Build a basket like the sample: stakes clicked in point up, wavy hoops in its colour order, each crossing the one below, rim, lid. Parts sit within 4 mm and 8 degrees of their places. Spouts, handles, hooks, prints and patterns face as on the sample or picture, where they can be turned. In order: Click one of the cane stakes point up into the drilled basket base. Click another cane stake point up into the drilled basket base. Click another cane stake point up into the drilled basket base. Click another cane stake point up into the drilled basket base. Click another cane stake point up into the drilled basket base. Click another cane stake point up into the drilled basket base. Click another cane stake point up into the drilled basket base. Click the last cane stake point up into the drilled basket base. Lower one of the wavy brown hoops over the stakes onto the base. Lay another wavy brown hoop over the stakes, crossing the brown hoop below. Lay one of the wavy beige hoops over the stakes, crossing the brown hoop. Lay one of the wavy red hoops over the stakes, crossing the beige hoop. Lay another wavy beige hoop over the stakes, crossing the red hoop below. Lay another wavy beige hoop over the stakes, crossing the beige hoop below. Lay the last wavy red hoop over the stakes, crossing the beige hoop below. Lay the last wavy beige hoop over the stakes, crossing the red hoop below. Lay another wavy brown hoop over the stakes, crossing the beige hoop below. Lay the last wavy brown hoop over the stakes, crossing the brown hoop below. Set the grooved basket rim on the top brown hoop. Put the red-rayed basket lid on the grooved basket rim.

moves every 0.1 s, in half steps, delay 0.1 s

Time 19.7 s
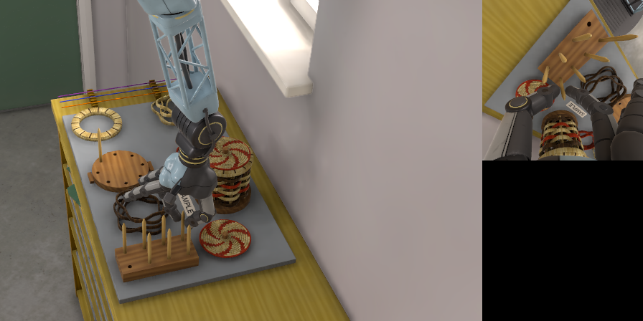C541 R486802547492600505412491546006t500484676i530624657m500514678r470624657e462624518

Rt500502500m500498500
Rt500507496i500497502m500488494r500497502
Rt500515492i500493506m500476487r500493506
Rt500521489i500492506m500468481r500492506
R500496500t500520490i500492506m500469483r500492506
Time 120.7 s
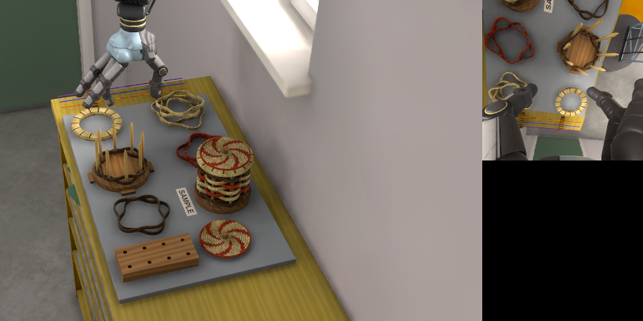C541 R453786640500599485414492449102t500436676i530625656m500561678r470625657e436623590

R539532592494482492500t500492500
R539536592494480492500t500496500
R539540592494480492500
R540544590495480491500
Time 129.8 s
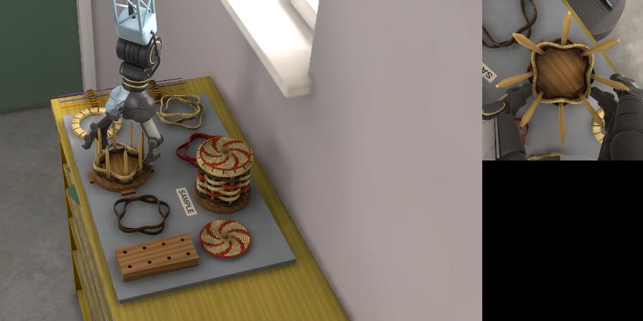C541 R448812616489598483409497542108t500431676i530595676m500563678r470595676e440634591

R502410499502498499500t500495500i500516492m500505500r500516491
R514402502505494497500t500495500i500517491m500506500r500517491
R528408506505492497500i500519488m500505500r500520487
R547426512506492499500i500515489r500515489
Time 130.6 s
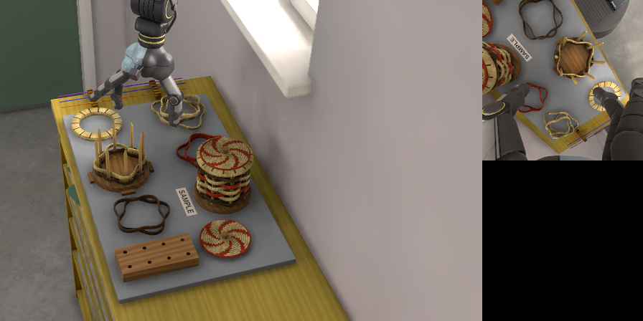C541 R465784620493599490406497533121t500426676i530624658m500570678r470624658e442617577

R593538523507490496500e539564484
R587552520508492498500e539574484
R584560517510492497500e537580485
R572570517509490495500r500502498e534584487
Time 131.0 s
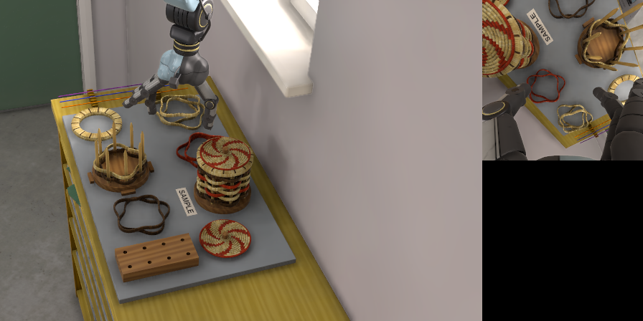C541 R485793624495600494404497526119t500427676i530624657m500570678r470623658e451633573

R559574514509492495500e527582488
R536564508507494496500
R517548502505496497500
R505524502
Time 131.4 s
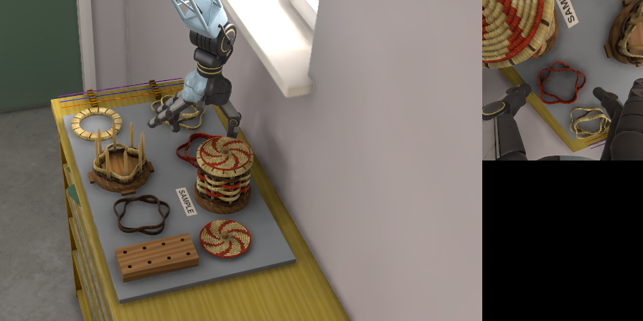C541 R496807627497600498402497520119t500427676i530624657m500570678r470623659e456648571

R501508502
hold
hold
hold
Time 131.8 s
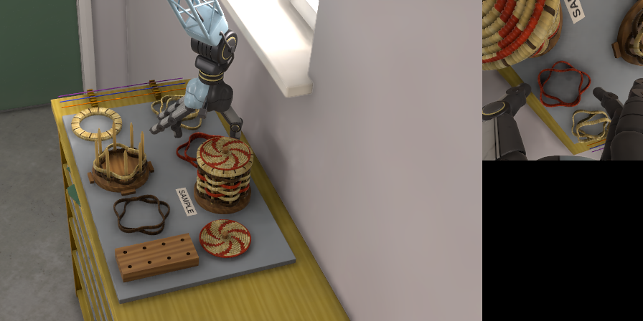C541 R496809627497600499402498520119t500427676i530624657m500570678r470623659e456648571

R499478498t500496500m500504500
R499454498500498500500t500493500m500507500
R500430500t500490500m500510500
R500422500498498501500m500509500
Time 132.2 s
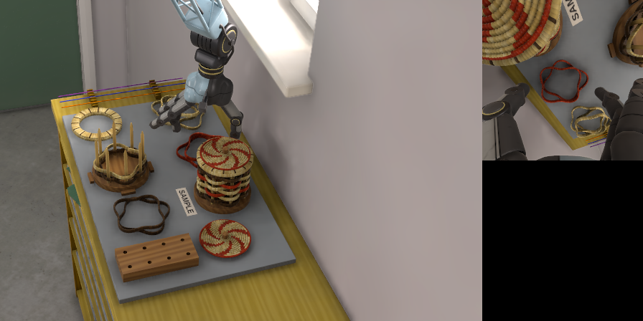C541 R496798627498600500402498519136t500419676i530624657m500579678r470623659e455641570

R501426502494486501500t500494500
R499438503488474502500
R500446504485468501500
R502446508484466499500
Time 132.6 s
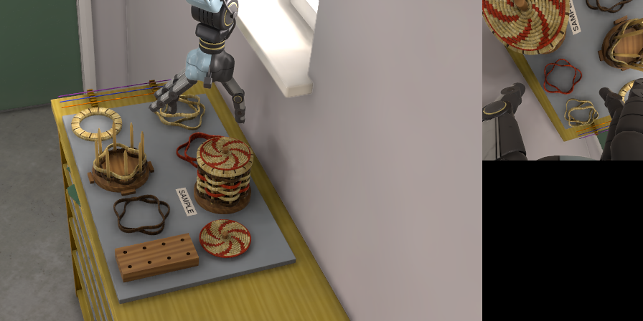C541 R496786627498600492400498503144t500415676i530624657m500583678r470623659e452631570

R499446512484466499500
R501452515484470499500
R502476517486476498500
R501504520489478497500
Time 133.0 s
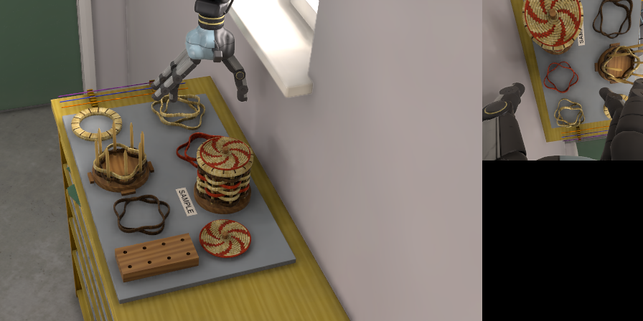C541 R496777630502598481402498481144t500415676i530624657m500583678r470623659e448628575

R499530516489474497500
R500546513486470496500
R500556509486468494500
R499558507486468491500
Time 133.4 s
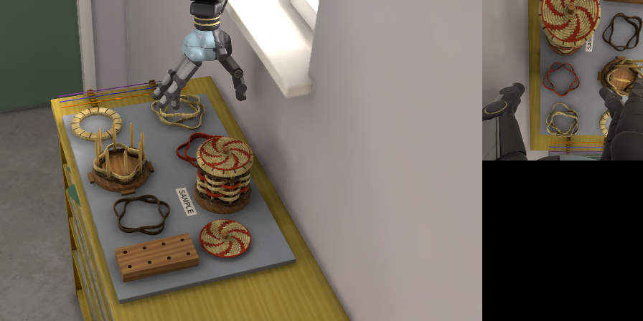C541 R497786633509596473408498460144t500415676i530624657m500583678r470623659e446637584

R497556504486468491500
R498558501488470490500
R498570501493480495500
R500578500
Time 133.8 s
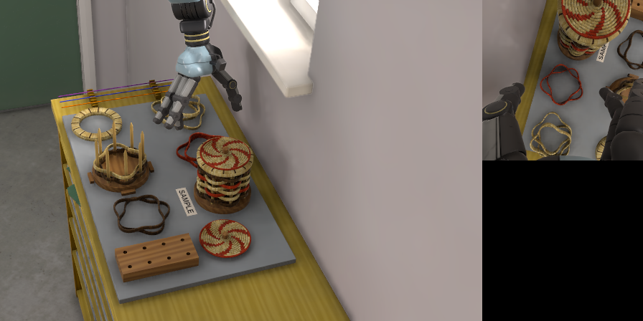C541 R497799633520593468418498443144t500415676i530624657m500583678r470623659e442647592

R502570499
R500552500
R498528501
hold
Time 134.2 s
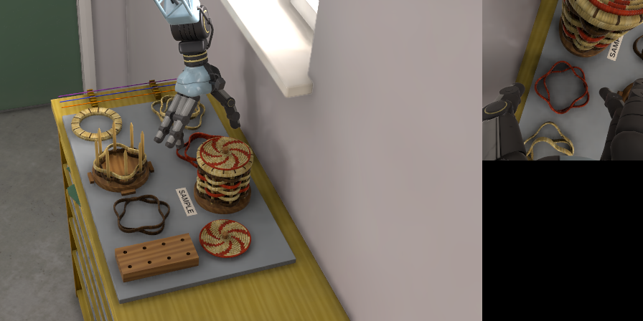C541 R497811633520593468418498442144t500415676i530624657m500583678r470623659e442658594

hold
R501498497
hold
hold
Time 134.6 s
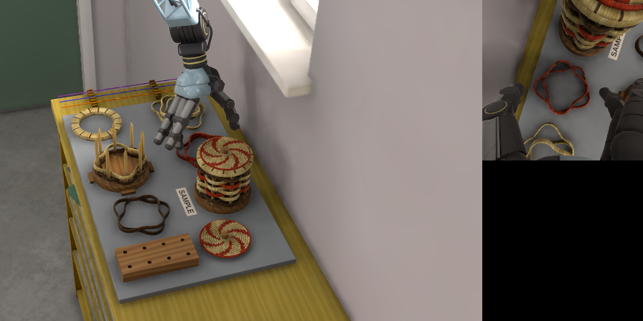C541 R497811633520593468418498442144t500415676i530624657m500583678r470623659e442657594

hold
R501516497
R503534496501502497500
R501540497
R499534498
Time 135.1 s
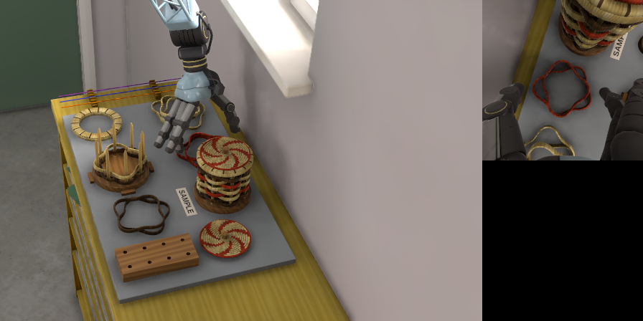C541 R497815633521593468418499443144t500415676i530624657m500583678r470623659e442662595

R500524500
R500518500
R500510500
hold
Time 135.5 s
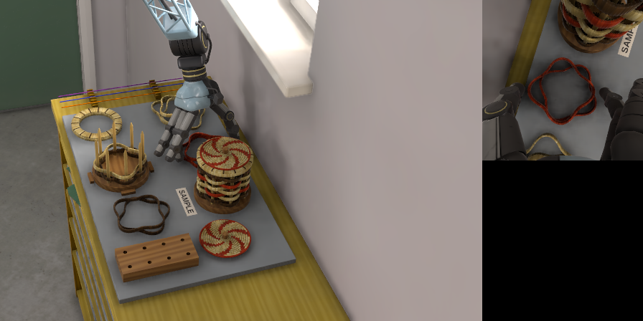C541 R497821633521593468418499443144t500415676i530624657m500583678r470623659e442666595

hold
R500500500t500502500m500498500r500502498
R500502500t500506500m500495500
hold
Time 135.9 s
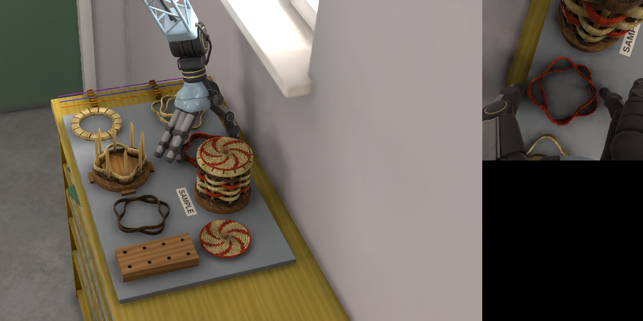C541 R497821633521593469418499443137t500419676i530624657m500579678r470622659e442666595

Rm500496500
Rm500496500
Rt500502500m500496500
Rt500502500m500496500
Rt500503500m500496500
Rm500495501r500502498
Rt500506501i500496503m500489502r500499501
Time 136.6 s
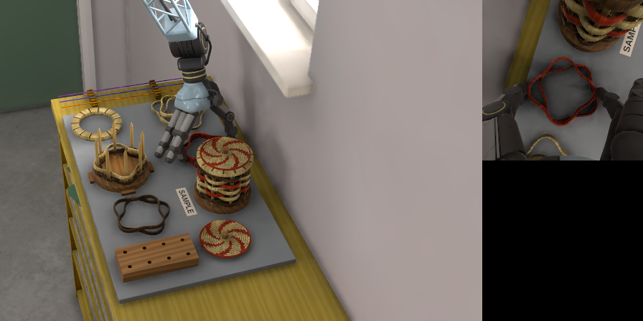C541 R497821633521593469418499443128t500422676i530624658m500574678r470622660e442666595

Rt500509502i500492507m500483502r500494505
Ri500493506m500484502r500492506
Rt500512502i500492506m500484501r500491507
R500496500i500492506r500492506
R500480500500502500500i500493505r500492505
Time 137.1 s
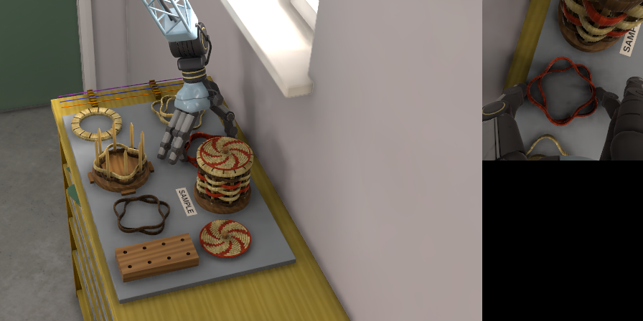C541 R497821633521593469418499443126t500422676i530614666m500572678r470613667e442666595

R499456498500508500500i500492505r500496502
R494432497500520500500
R485418492501530502500i500495503m500483502r500495503
R471416488501536502500i500495503r500492504
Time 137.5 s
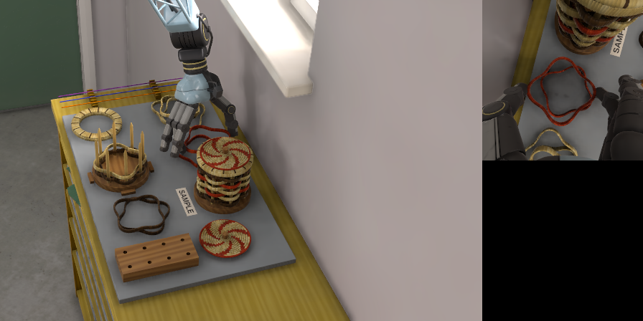C541 R496810632518593467412500452126t500423676i530606671m500572678r470607670e442655594

R461420482498538501500
R447430476498536501500
R438440472498536501500i500498501r500495502
R430452465498538501500
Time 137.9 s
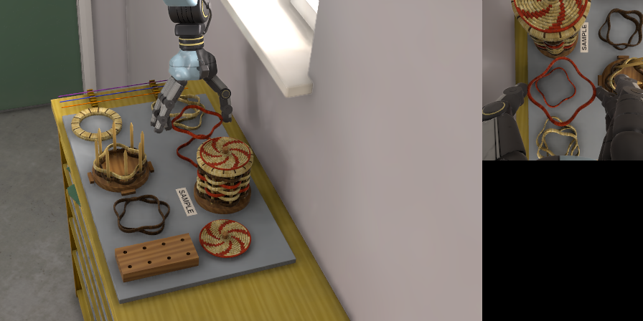C541 R486794628509593464403500477126t500423676i530602674m500572678r470599674e441638592

R424462463499538503500
R420474463499536503500
R417482462498536501500i500498500
R416492460498536501500
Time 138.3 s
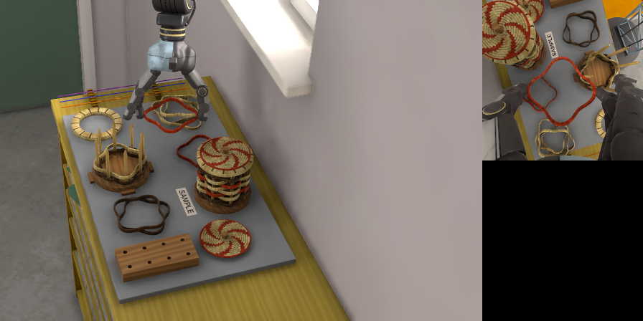C541 R470787620499593463400501504126t500423676i530600674m500572678r470595676e438626590

R416498460499536503500i500497501
R416508460499536503500i500496502
R424516463500536500500
R440524473500530500500
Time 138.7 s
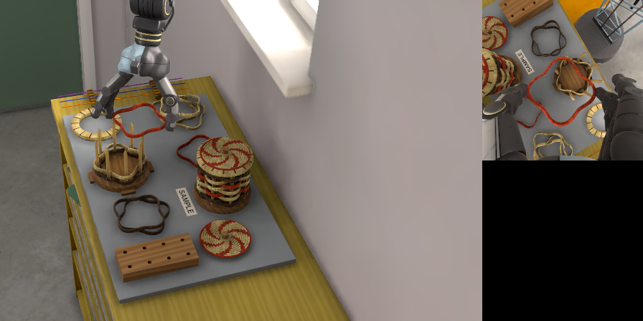C541 R452787612489593465405501530126t500423676i530596676m500572678r470595676e436620589

R462524484499520503500
R482516491499510503500
R495506496
hold
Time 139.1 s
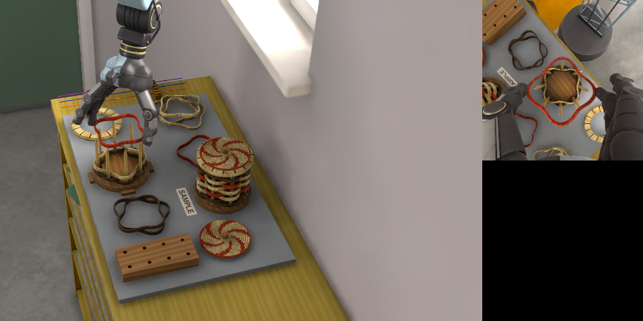C541 R445791609485593466409500542126t500423676i530595676m500572678r470595676e436621589

hold
hold
R502508499501502502500
R502516499500502504500
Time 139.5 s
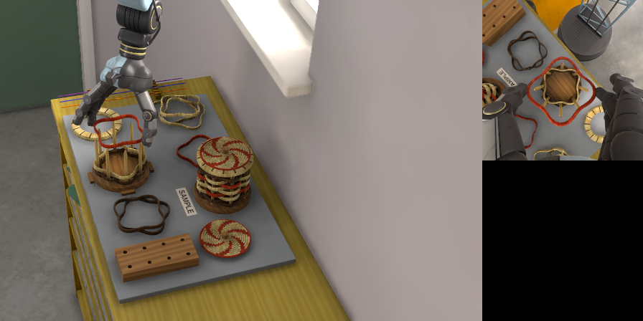C541 R445791609484593467409500542126t500423676i530595676m500572678r470595676e437622589

R502524499
R502526499
R499526498
R500526500
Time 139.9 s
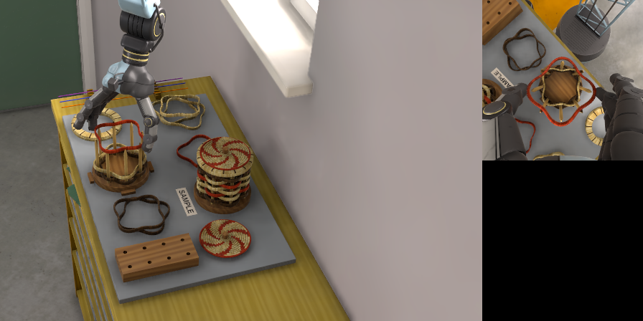C541 R445797609482592466410498543126t500423676i530595676m500572678r470595676e439628589

R500536500
R499546498
R500548500
R498544501
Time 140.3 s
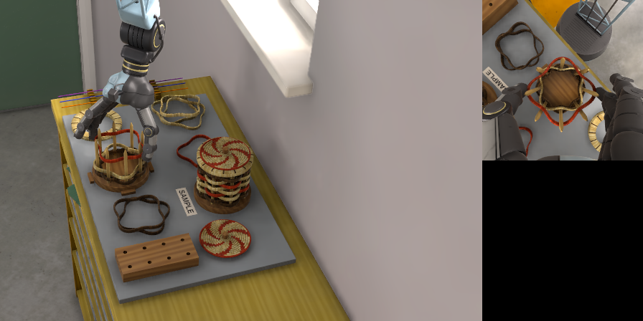C541 R445805609482592466410498543126t500423676i530595676m500572678r470595676e440636591

R498532501
R500520500
R500510500
hold
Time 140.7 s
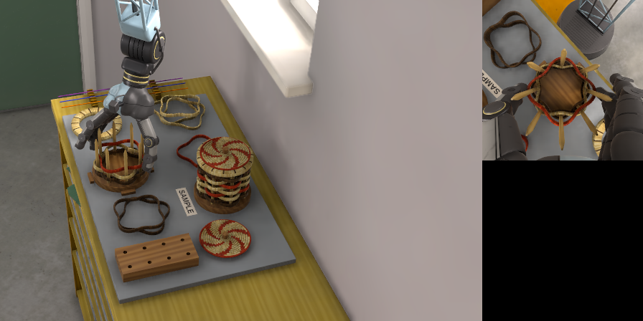C541 R445811609482593466410498543126t500423676i530595676m500572678r470595676e441640592

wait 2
Rt500505501m500491501
R500502500t500499500m500500501
Rm500501500
hold
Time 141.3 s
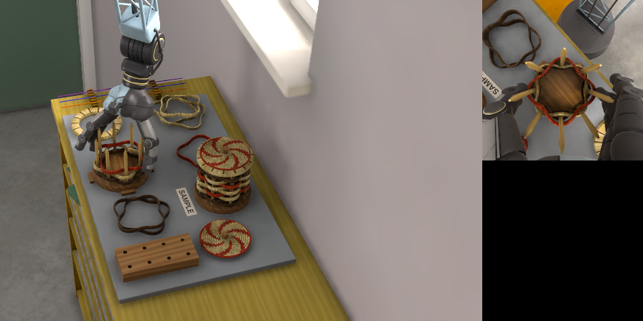C541 R445812609482593467410498543129t500422676i530595676m500574678r470595676e441640592

Rt500499500m500501500
R499496498
R500476500502498499500t500495501i500502499m500505500r500502499
R503454505504496498500t500494501i500516492m500507500r500515492
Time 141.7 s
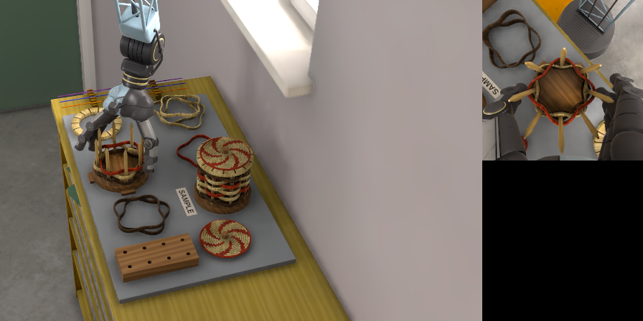C541 R445810609483593467410498543134t500419676i530595676m500576678r470596676e440638592

R513440520505492497500t500495500i500519489r500517491
R523440540505486497500i500516490m500503500r500516490
R536450565507484496500t500500499i500512491r500515489
R545466585507482496500i500512491r500512491
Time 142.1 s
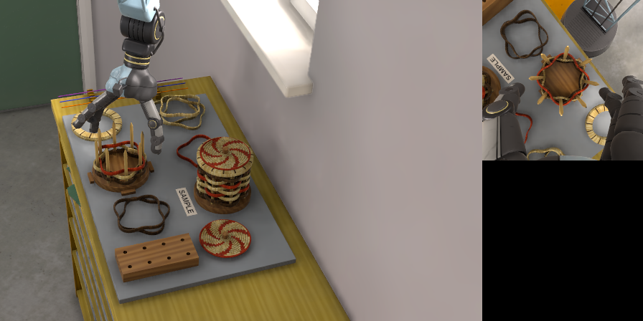C541 R450798617488595470406499534144t500415676i530615665m500582678r470615664e438629591

R552482595509480495500r500509493
R554496598509480495500i500505495
R555506596510482497500i500502498
R553514596512482496500r500501499
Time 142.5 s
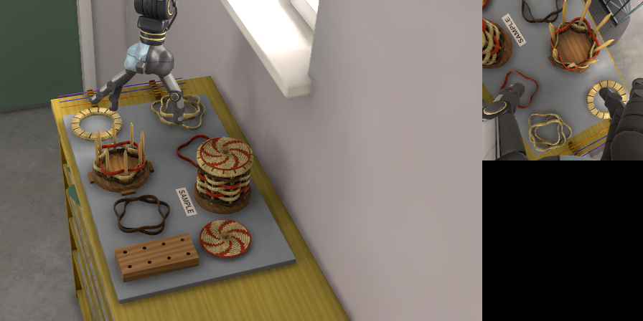C541 R461796638494597474402499520144t500415676i530623658m500582678r470623658e437635595

R553520596512480496500
R550526596512480496500r500502498
R550532591512480496500
R548538583512482496500
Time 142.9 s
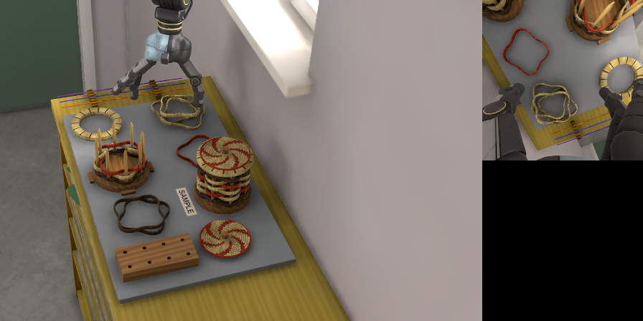C541 R472801659499598481400500506144t500415676i530624657m500582678r470623659e437651599

R535538563510486497500
R521534541508490498500r500503497
R509520518
R503508505504498498500
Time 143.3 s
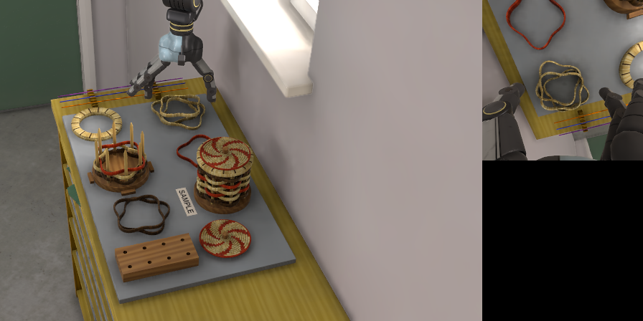C541 R478807669501599485400500498144t500415676i530624657m500582678r470623659e436663602

hold
R499500498
hold
hold
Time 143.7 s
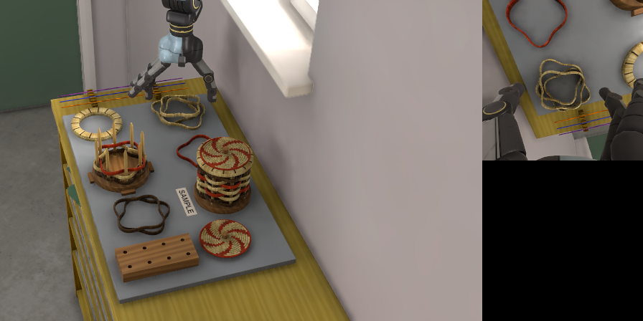C541 R478808669501599486400501498144t500415676i530624657m500582678r470622659e437663601

hold
R499518498504500498500t500504500m500497500r500502498
R498536496505498497500t500507500m500493500
R498542496t500510500m500490500
R500534500t500503500m500499500
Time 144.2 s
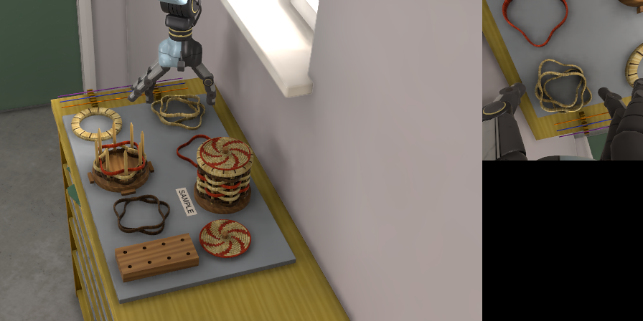C541 R478813668503599488400502497133t500420676i530624657m500577678r470622660e437666601

R500526500t500502501i500498502m500495501r500502498
R499518498t500497500i500501500m500498500r500503497
R500508500t500502500m500496500
R500502500t500504499m500498499
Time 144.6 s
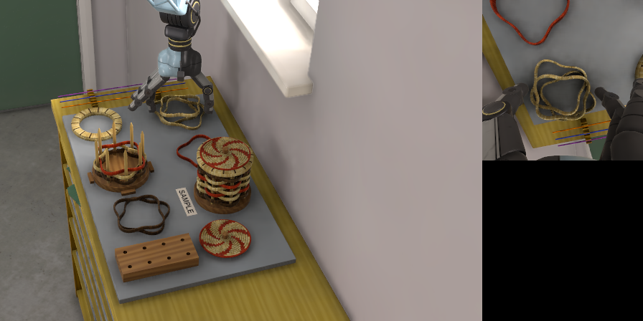C541 R478818668503599489400502497127t500422676i530625657m500572679r470621661e436670602

Rt500505500
Ri500499500m500495501r500503497
Rt500499500i500501499m500499500r500504496
R500500500t500503500m500496500
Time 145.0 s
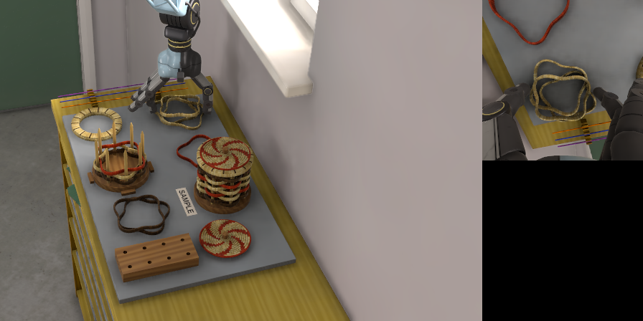C541 R478818668503599489400502497119t500426676i530622660m500569679r470620661e436670602

R500502500t500504500m500497500
Rt500505500m500496500
Rt500504500i500502498m500496500
Rt500504500m500496500
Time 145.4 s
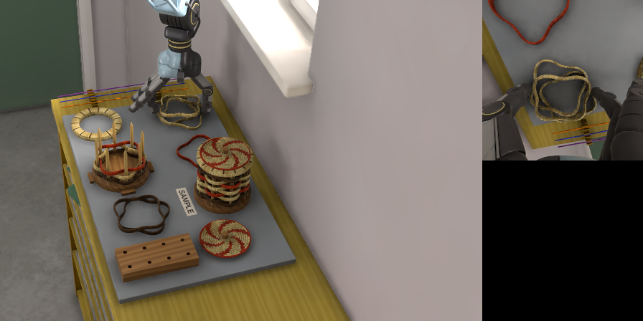C541 R478818668503599489400502497112t500429676i530623659m500565678r470620661e436670602

Rm500496500
Rt500504500m500496500
Rt500504500m500496500
Rt500500501m500499500
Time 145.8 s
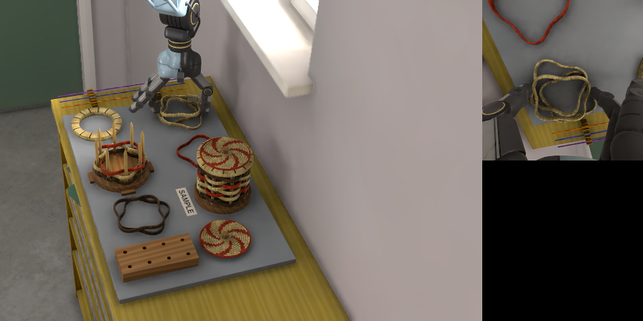C541 R478818668503599489400502497105t500433676i530622659m500561678r470620661e436670602

Rt500503500i500501499m500493500r500503497
Rt500508501i500497502m500487500r500499500
Rt500511501i500493505m500484500r500495504
R500496500i500492506r500494504
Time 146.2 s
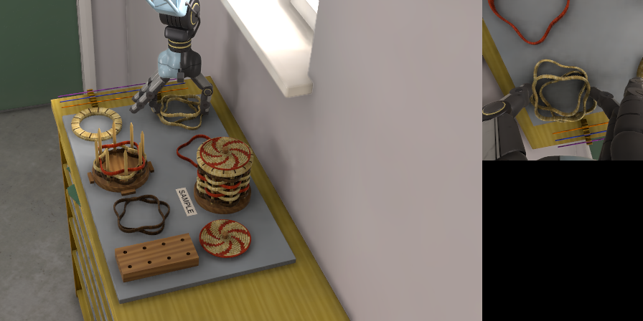C541 R478818668503599489400502497103t500433676i530615665m500559678r470615665e436670602

R499480498500502500500t500513500i500495504m500483499r500495503
R496460493502504499500i500498501r500498502
R487444475503508501500t500512500r500501500
R475438452504512503500
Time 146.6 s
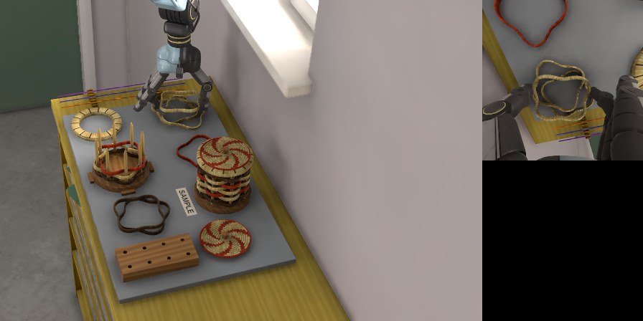C541 R476811666503599490400503500102t500435676i530606672m500560678r470608670e438661600

R466438432505514502500
R460442419505516502500i500504497r500499500
R453448414504516503500
R454454411504518503500
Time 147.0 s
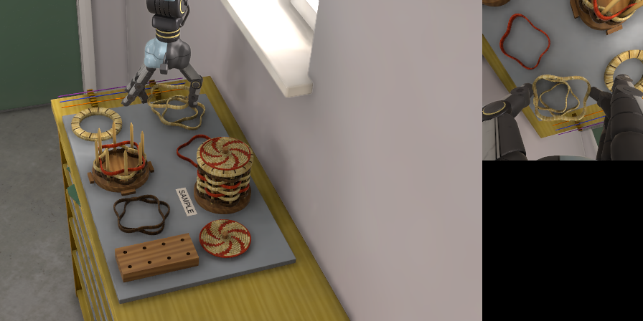C541 R467798648501600495401502513102t500434676i530602674m500560678r470603673e439636593

R453458410504518503500
R449462407505516504500
R450468404505516502500
R451472406505516502500
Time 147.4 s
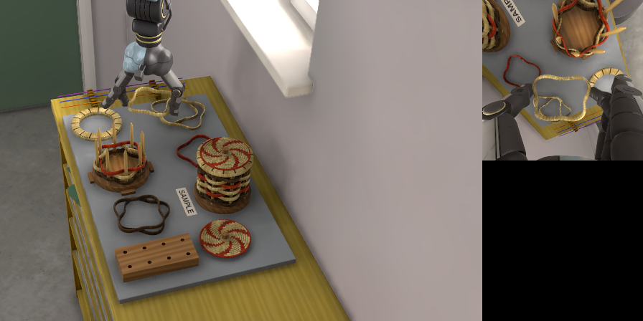C541 R457791631500600499403500525102t500435676i530602674m500560678r470602674e437618585

R449476407504516503500
R448484405504516503500
R453496410505516502500
R457508419504516500500
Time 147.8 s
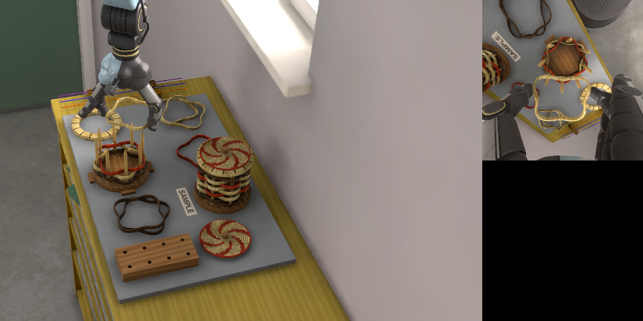C541 R446787611500600503407498536102t500435676i530602674m500560678r470602674e434607581

R470520443503512501500
R482526471501506502500
R493520488498502501500
hold
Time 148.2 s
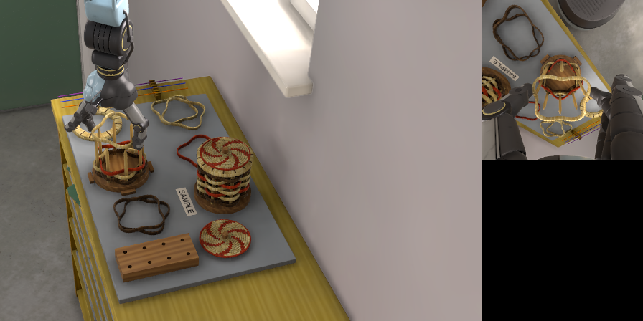C541 R442792603499600505409497542102t500435676i530602674m500560678r470602674e433608583

hold
R501498502
hold
hold
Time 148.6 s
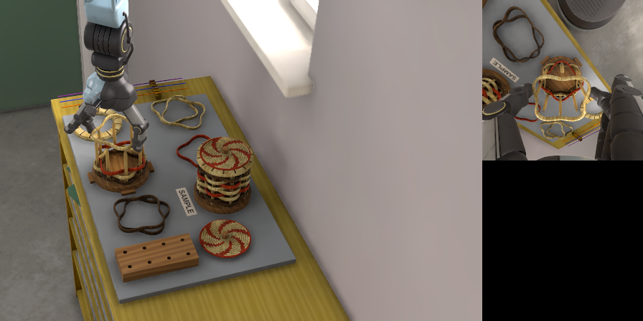C541 R442792603499600504409498542102t500435676i530602674m500560678r470602674e433608584

hold
R500508500
R501516502499500503500
R501520502
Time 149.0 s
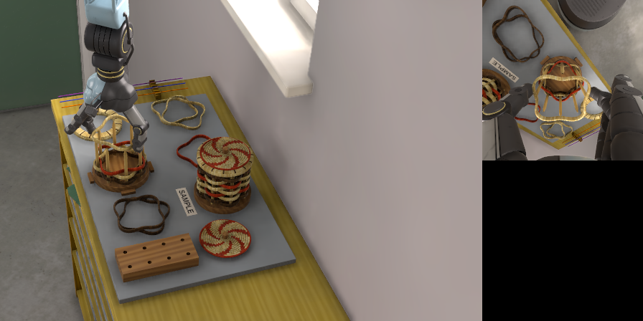C541 R442793603499600504409497542102t500435676i530602674m500560678r470602674e434610584

R500522500
R499524498
R500524500
R500532500
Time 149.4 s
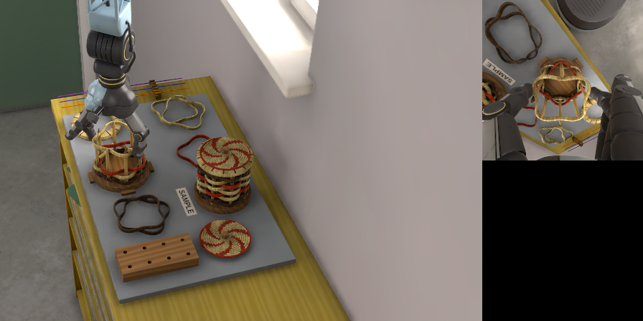C541 R442798603498600504409497542102t500435676i530602674m500560678r470602674e436615585

R500542500
R500542500
R500538500
R500528500
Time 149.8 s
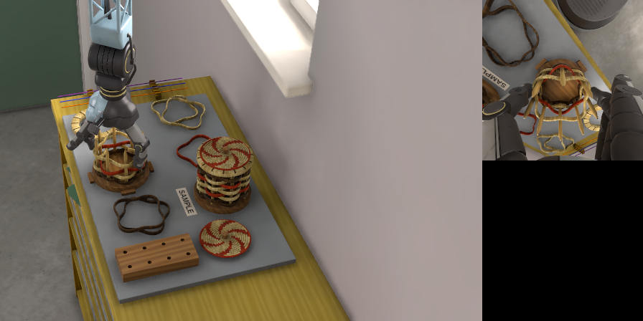C541 R442807603498600504409497542102t500435676i530602674m500560678r470602674e437623589

R500520500
hold
hold
R500504500
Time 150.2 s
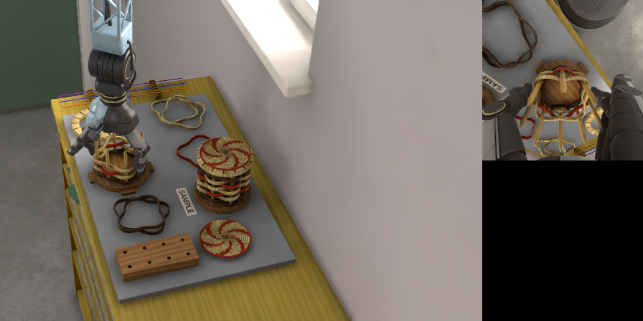C541 R442809603498600504409497542102t500434676i530602674m500560678r470602674e437625590

hold
Rt500508500i500505497m500486500r500507496
R500502500t500503500i500502499m500495500r500502499
R500500500t500499500i500501500m500501500r500499500
Ri500499501r500498501
